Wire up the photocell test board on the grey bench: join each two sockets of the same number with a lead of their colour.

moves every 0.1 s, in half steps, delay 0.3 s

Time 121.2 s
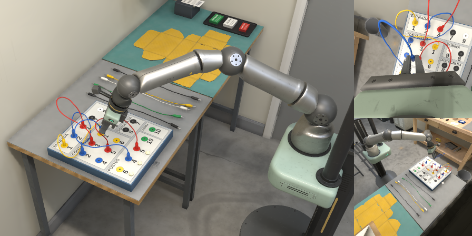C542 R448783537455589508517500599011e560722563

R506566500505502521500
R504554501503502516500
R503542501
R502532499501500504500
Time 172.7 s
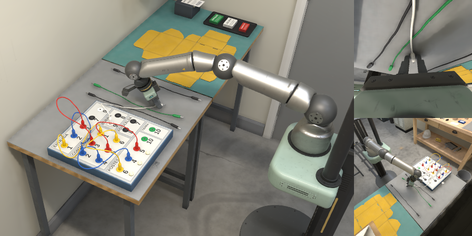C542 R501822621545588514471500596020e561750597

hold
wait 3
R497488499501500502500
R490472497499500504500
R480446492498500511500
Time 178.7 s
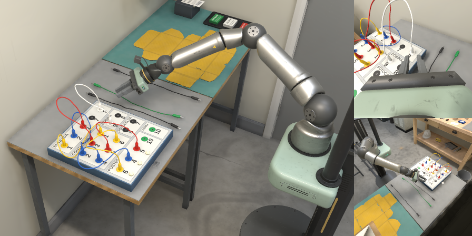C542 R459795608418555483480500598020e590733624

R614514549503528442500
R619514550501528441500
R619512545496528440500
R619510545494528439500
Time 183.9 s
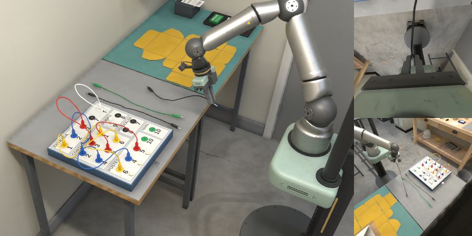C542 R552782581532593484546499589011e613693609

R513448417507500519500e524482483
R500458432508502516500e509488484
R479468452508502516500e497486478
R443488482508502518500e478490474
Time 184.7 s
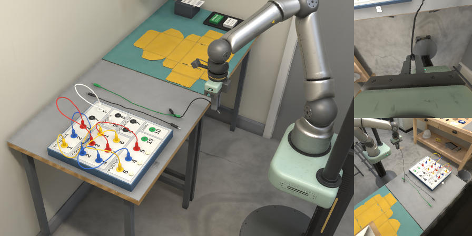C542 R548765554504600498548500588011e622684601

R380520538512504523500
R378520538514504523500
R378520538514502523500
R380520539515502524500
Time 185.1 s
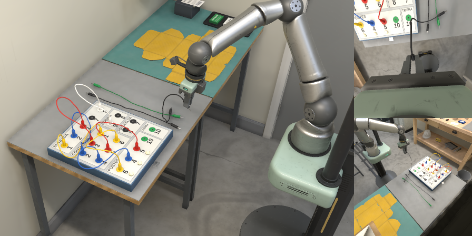C542 R522769561488599507550500587011e608687598

R380518539513502525500
R380518538512502523500
R378520540514502523500
R378520540514502523500
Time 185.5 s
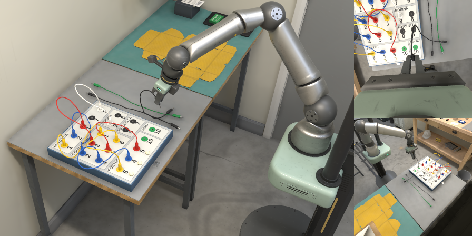C542 R496773569472594517552500585011e594694595

R380518539514504523500
R380518539514504523500
R382518537516502522500
R386518538516502522500
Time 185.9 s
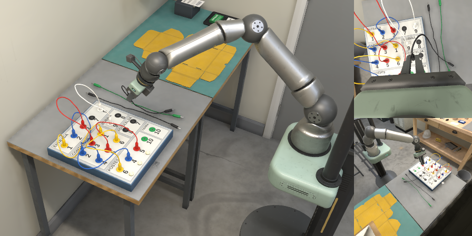C542 R469777577458587526553500585011e580705591

R394520535514502521500
R415530530510502518500
R440546521508500512500
R469566513506500506500
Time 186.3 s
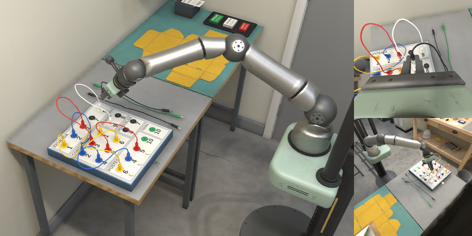C542 R444780585446576536555500583011e565721584

R489580506503500503500
R499576503
R500562500
R500548500
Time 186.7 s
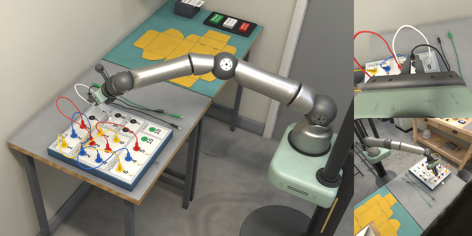C542 R433792589441570540556500583011e557736577

R500534500
R501526502
R500522500
R500514500
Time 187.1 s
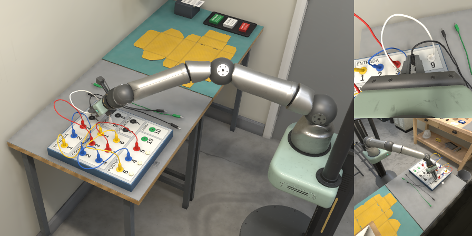C542 R433804589441570540556500583011e555742577

R502510499
hold
hold
hold
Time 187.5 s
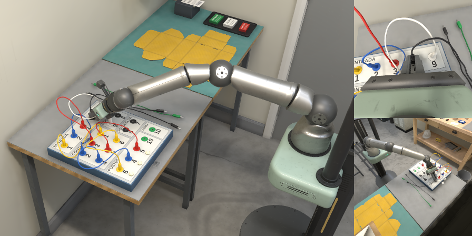C542 R433808589440569540556500583011e555744577

hold
hold
hold
hold
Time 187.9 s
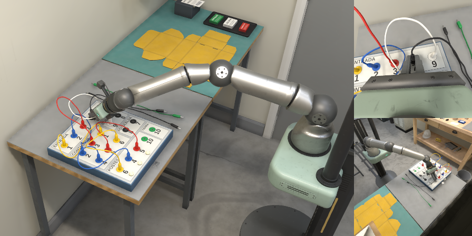C542 R433808589440569540556500583011e555744577

R502518499499500496500
R503528497498502494500
R503534497
R505536496
R505536496
hold
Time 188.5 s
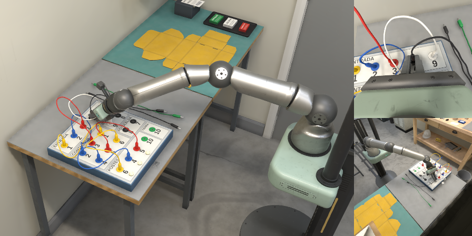C542 R433810589441570541556500583011e554745577

hold
hold
R502512499499498496500
R500500500499498498500
R500496500
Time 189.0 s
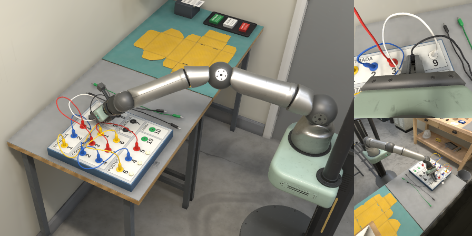C542 R433811589440569541557500582011e554746576

hold
hold
R500496500500500500510
R500496500500500500509
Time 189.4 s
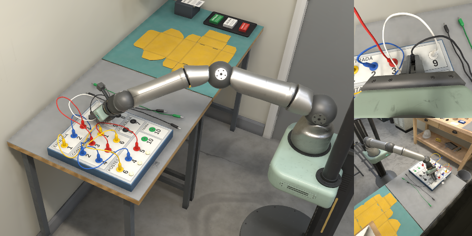C542 R433811589441569540556500583011e554746577

hold
hold
R503498497
R508492493
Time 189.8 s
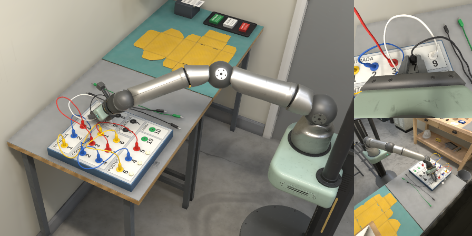C542 R433810589440569540556500583020e554745577

R519478487
R529462481
R538444476499498498500
R543430472496498495500
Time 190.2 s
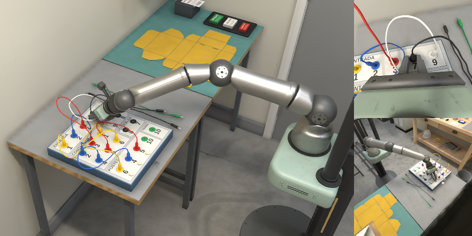C542 R434809588441570540556500583020e555744577

R546424475492496490500
R550430485490492484500
R558454507486486473500e537466551
R568484531481480462500e533494571
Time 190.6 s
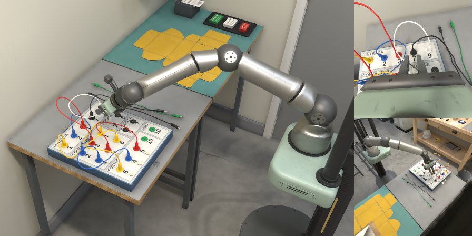C542 R443795582441571538555500584020e560729580

R576508554477476451500
R583516562475472445500
R589520567476470443500
R593520572479470440500
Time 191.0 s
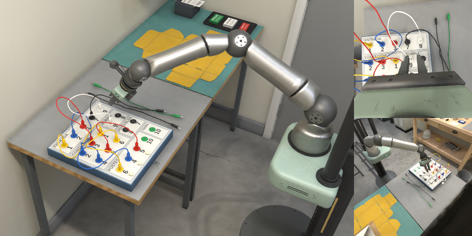C542 R457788586456587523545499589020e568720591

R592520570483470438500
R591518568487472439500
R582520560490476446500
R566530543493480456500
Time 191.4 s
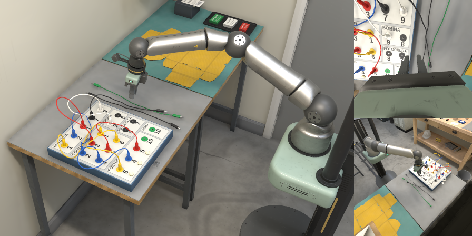C542 R476791601494600503523499597020e570728601

R548534528496486470500
R527530512499492484500
R515520506
R504512501
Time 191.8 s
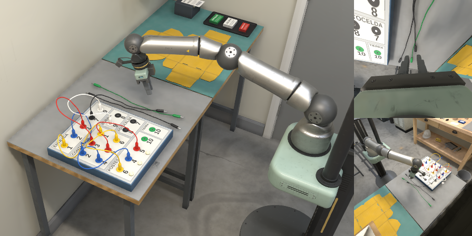C542 R492796612530596498506500600020e564740598

hold
hold
hold
hold
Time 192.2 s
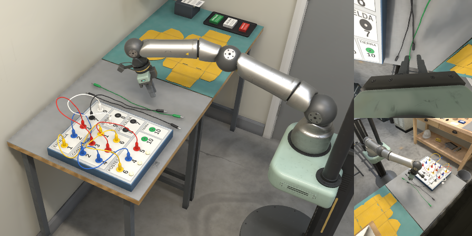C542 R495800613534594498504500600020e564742599

R504512499501502496500
R508526499500502494500
R515544501499504490500
R522558503499508485500
R522566501499508485500
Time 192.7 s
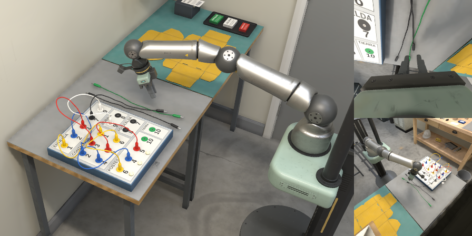C542 R495802612536593498505500600020e564744598

R522560501500506487500
R517548500499502492500
R510540499
R506526500
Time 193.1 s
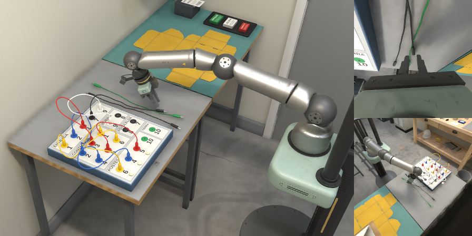C542 R500814613544589496510500600020e562751598

R504514501
R502506499
R500502500500502500500
hold
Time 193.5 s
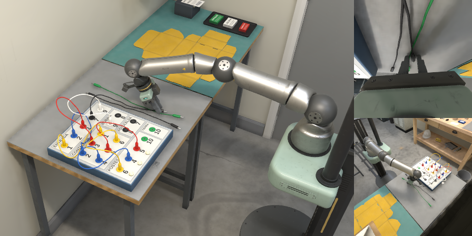C542 R502822613547588495510500599020e562756600

R500500500500500500480
hold
hold
hold
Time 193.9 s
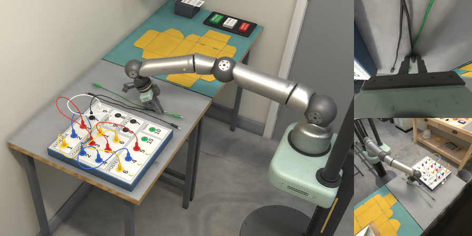C542 R502822613547588495511500599020e562756600

hold
hold
R497486499501500502500
R496470495502502506500
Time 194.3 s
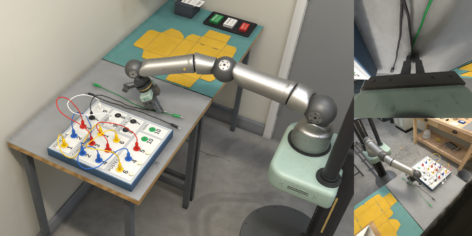C542 R502822613547588495511500599011e563756600

R490444489502504512500
R483420481501508521500
R472406469505514532500
R463402462509518544500
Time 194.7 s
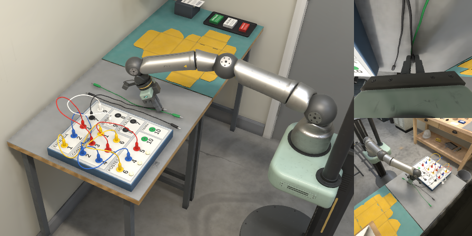C542 R501818612544590495512499599011e564753601

R454406453510520554500
R444416449514522559500
R430438444520524565500
R420458439524524570500
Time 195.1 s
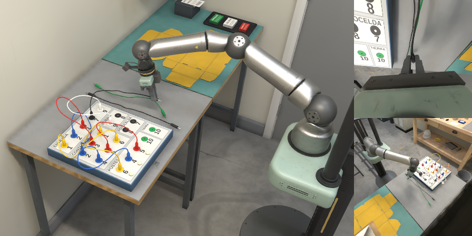C542 R494797605517598497523499597011e572734607

R426476445526522569500
R438494456526518563500e508444449
R464516470525510553500e500460451
R486536484524504545500e496472459
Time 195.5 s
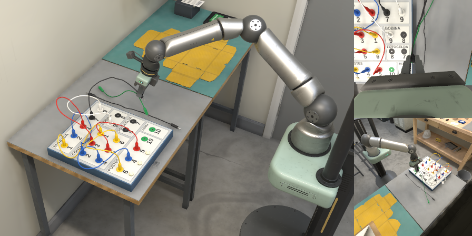C542 R479785593469594515541499591011e583714606

R502546493520502540500e490488472
R507550495518502534500e483508487
R509550495517500532500e475530502
R506548494515500531500
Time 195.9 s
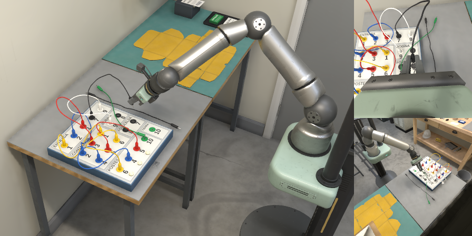C542 R473790587439572533547499588011e583704596

R503542497510500524500
R501534497507500514500
R501522497
R500512500501500502500
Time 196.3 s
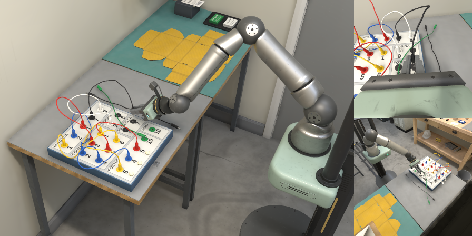C542 R475801586425552541547500588011e579709595

R501506502
hold
R500500500
hold
